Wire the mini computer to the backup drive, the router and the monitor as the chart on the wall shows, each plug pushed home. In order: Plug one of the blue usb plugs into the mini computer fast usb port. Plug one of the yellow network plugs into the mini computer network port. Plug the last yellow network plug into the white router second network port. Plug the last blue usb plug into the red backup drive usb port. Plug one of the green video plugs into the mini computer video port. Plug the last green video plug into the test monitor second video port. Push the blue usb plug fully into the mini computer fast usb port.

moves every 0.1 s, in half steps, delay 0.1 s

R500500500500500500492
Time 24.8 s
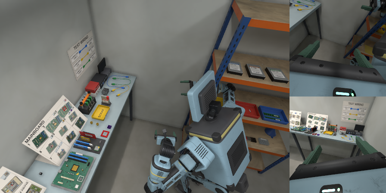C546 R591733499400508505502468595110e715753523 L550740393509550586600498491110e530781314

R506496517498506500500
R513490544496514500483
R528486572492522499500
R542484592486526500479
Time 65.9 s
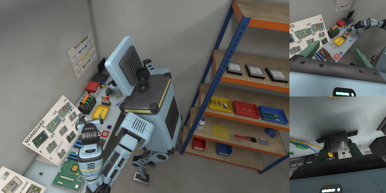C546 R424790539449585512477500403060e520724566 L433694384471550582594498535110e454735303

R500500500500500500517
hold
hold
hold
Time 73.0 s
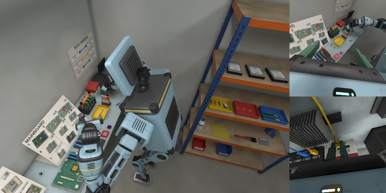C546 R406789533448584511477499403014e504726559 L433694384471550582594498535110e454735303

R479498504
R479498506e485494494
R477498505
hold
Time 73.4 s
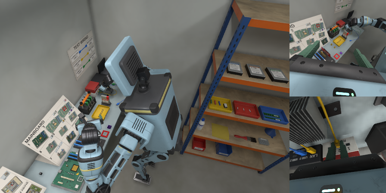C546 R403789534448585511477499403014e501726558 L433694384471550582594498535110e454735303

hold
R498500500
R506500499
hold
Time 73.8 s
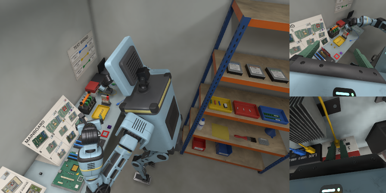C546 R402789534448585511477499403014e500725558 L433694384471550582594498535110e454735303

R506498497
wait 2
R504498498
R502498498500498500514
hold
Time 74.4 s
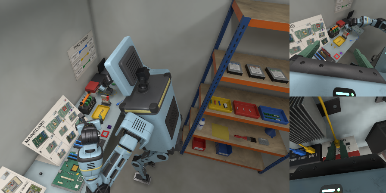C546 R402789534447584511477499403015e500726558 L432695384471550582594498535110e454735303

R502500500
hold
R502498500
R510478497
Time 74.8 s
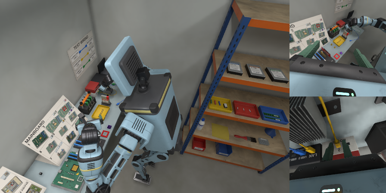C546 R402789534447584511478499403028e501726558 L433695384471550582594498535110e454735303

R523458491500496500500
R545460473500478500500
R568478456500460500503e555478531
R579492447500452500500
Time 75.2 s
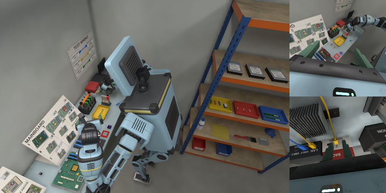C546 R409782530446584505488499401028e505723561 L433695384471550582594498535110e454735303

R583500445500448500504
R583504443500446498500
R583506441502444498500
R585506442502444500500e549486514
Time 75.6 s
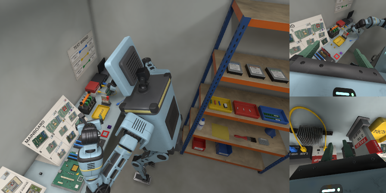C546 R427782518449585485527499404032e518720567 L433694384471550582594498535110e454735303

R585506444500446500503e545486511
R585504446500446500500e538488506
R581506447500448500500
R565504457500458500500
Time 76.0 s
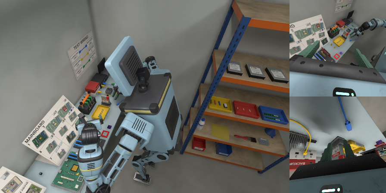C546 R446782506458585467563500422035e528717569 L433694384471550582594498535110e454735303

R550504468500470498500
R528502483500484498500
hold
hold
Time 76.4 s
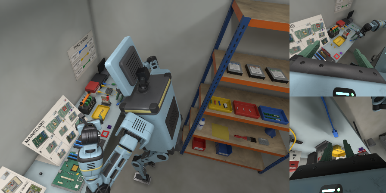C546 R454783500466585460576500435035e532717569 L433695384471550582594498535110e454735303

hold
R500516498500496500500
R502532496500492500500
R502542496500492500500
R502540496
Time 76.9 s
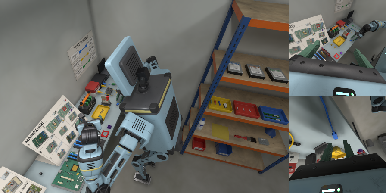C546 R455786500467585458578500438035e531718569 L433694384471550582594498535110e454735303

R500534496500498500500
R500526498
hold
R500504502
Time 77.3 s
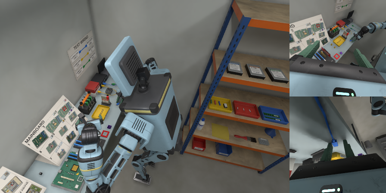C546 R455794499468585458580499439035e529721568 L433694384471550582594498535110e454735303

hold
R500500500500500500465
hold
hold
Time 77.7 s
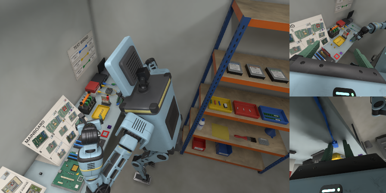C546 R455794499468585458580499439025e529721568 L433694384471550582594498535110e454735303

hold
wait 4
R500476500
R496448502500502500500
R482434514500514500500
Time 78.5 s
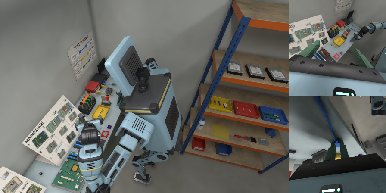C546 R455792499468585458580499439015e530721569 L433695384471550582594498535110e454735303

R464440528500528500500e502472504
R447460542498540500500
R434482551498550500500
R430494550500554500500
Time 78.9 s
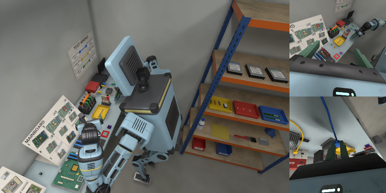C546 R448780505461585464567499425015e530716569 L433694384471550582594498535110e454735303

R428492546502554500500
R427492542500554500500
R425494535500554500500
R422494531500552500500e434506482
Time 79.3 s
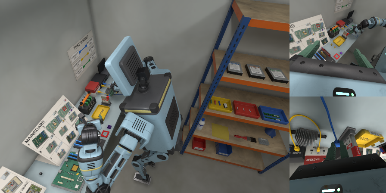C546 R432779515450585483532499405015e522718568 L433694384471550582594498535110e454735303

R422494527500552498500
R425492521500552498500
R430494516500548500500
R444500512502532500500
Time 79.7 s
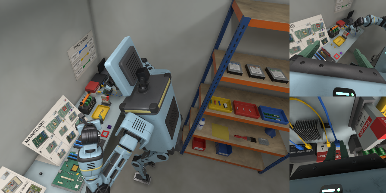C546 R415778521448585503493499400015e507720563 L433694384471550582594498535110e454735302

R463504508502516500500
R481502506
hold
hold
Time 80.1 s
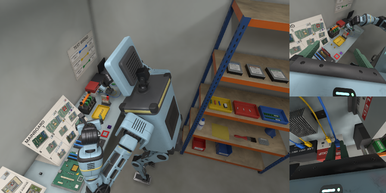C546 R406778523449585512477500403015e499721558 L433695384471550582594498535110e454735303

hold
hold
R494498503
R487494507502500502500
R483494506
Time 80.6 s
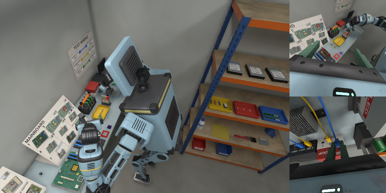C546 R406778523449585512477500403015e499721558 L433694384471550582594498535110e454735303

R483498506
R483500504
R483500504
R481498504e487492492
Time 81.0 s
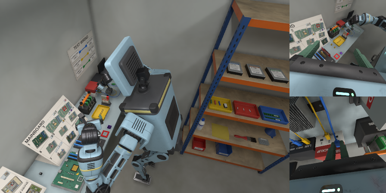C546 R402777524448585513477501403015e497721557 L433694384471550582594498535110e454735303

R481498506
R483498504
hold
R498500500
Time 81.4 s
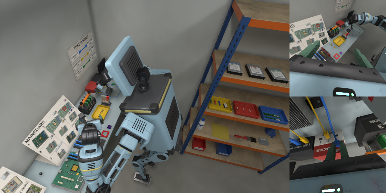C546 R400777525449585513477501403015e495720556 L433694384471550582594498535110e454735303

R506500499
hold
R506498497
hold
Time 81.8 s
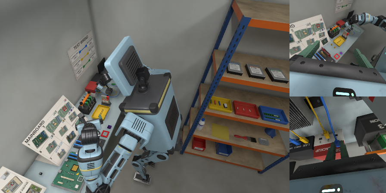C546 R400777525448584513477501403015e496721556 L432695384471550582594498535110e454735303

hold
R504498498
R502498498500500498515
R502498498500500498514
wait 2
R502498502
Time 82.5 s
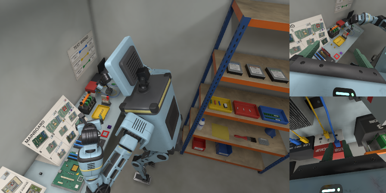C546 R401777525448585513477501403029e496720556 L433694384471550582594498535110e454735303

R510478499
R522458501
R537458525500496502500
R550474552498490502500
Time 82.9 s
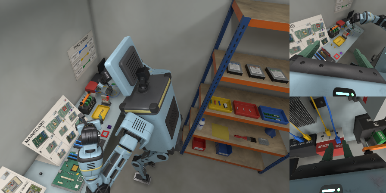C546 R404771525448584513478501403029e497718558 L433694384471550582594498535110e454735303

R556494573498488502500
R555510579500488502503e585490534
R553520581500486502500e583490528
R553522583500486502503e580494522
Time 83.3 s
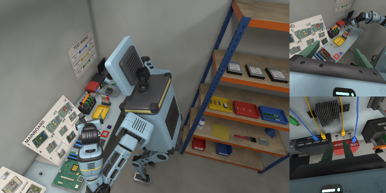C546 R415771541446584508486500401032e514716566 L433694384471550582594498535110e454735303

R553528583500488502500e577496517
R551532581500488502504
R551536579500488502500
R547536576502488502500
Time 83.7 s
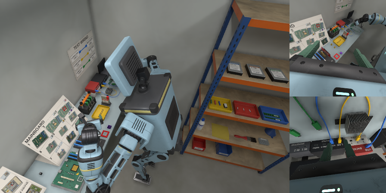C546 R427777558445583502496500400038e530715570 L433695384471550582594498535110e454735303

R539530561502490502500
R529520544500494502500
R515510524
R505504509500498500503
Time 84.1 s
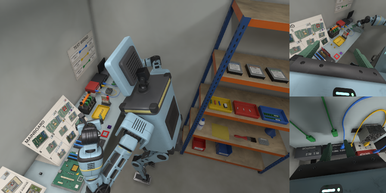C546 R435783570444583498503499400038e540715570 L433694384471550582594498535110e454735303

hold
hold
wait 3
R496516502500502500492
R494532501
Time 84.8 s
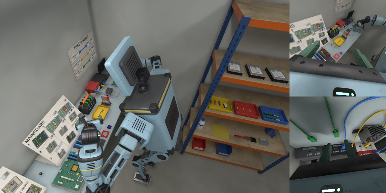C546 R435783570444583498503500400041e540715570 L433694384471550582594498535110e454735303

R494542501
R494540503
R496536502
R498526500
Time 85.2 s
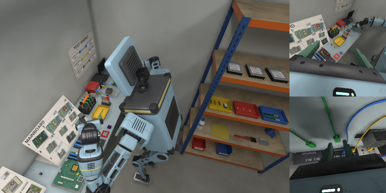C546 R434791571444583498503499400033e537718570 L433695384471550582594498535110e454735303

R500514500
hold
hold
R500498500500500500467
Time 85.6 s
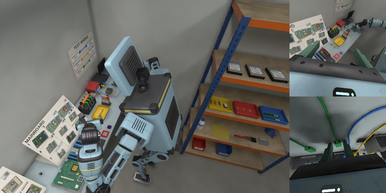C546 R433795571444583498503499400033e536720569 L433694384471550582594498535110e454735303

hold
hold
hold
hold
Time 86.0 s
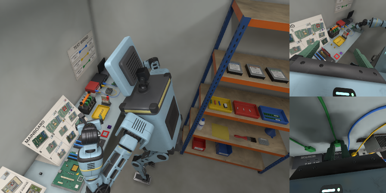C546 R433794571444583498503499400019e536720569 L433694384471550582594498535110e454735303

hold
R498474504500502500500
R493450511500506500500e504478502
R473452537500522500500
R453470559500536500500
R449494554500534500500
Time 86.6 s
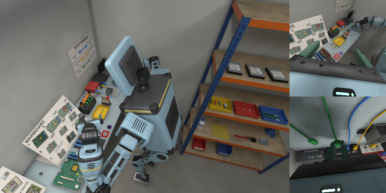C546 R431787575444583503495500400019e535717570 L433694384471550582594498535110e454735303

R459510539500522500500
R471520521500510500500
R483518510
R492512503
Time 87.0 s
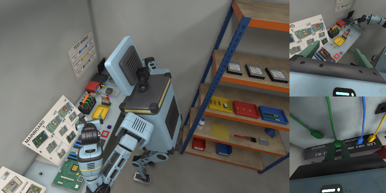C546 R422788583445583512478499403019e526719568 L433695384471550582594498535110e454735303

hold
hold
hold
hold
R492500501502500500500
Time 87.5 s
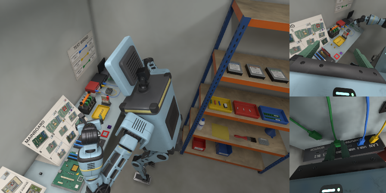C546 R420789584445583512478499403019e524720568 L433694384471550582594498535110e454735303

R486500502
R484500502
R485500504
R483500504
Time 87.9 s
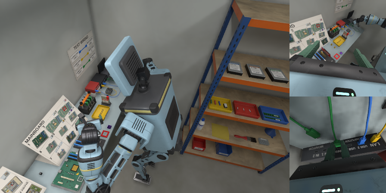C546 R418790584445583513478500403019e522721567 L433694384471550582594498535110e454735303

R483500504
R481500504
R477502503
hold
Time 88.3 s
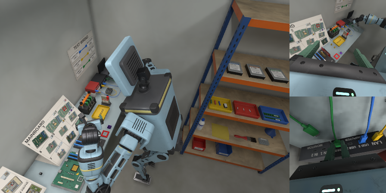C546 R416789585446583513477500403019e519721566 L433694384471550582594498535110e454735303

R490502501502500502500
R498502500
R504502498
R504502496
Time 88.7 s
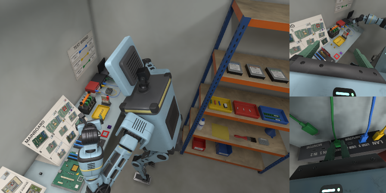C546 R415789585445583513477501403019e518722566 L433694384471550582594498535110e454735303

hold
hold
hold
R500502498498500498514
hold
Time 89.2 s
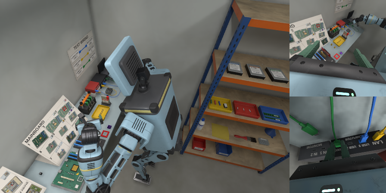C546 R415789585445582514477501403019e519722566 L432694384471550582594498535110e454735303

hold
hold
R502496500e502490502
R508482499
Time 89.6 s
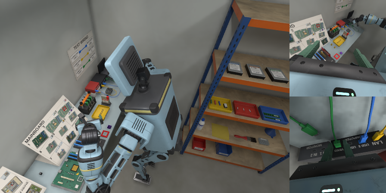C546 R415790585445583513477501403033e519722566 L433694384471550582594498535110e454735303

R516466500500498502500
R535466510500492502503
R554476522500484502506
R562492534500478502500
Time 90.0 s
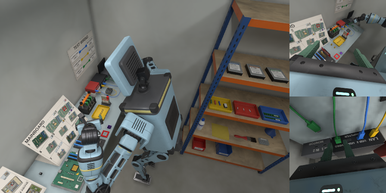C546 R419784585444582512480500402036e524718568 L433694384471550582594498535110e454735303

R562504538500478502500
R550508534500482502500
R535506524500486502500
R519504512
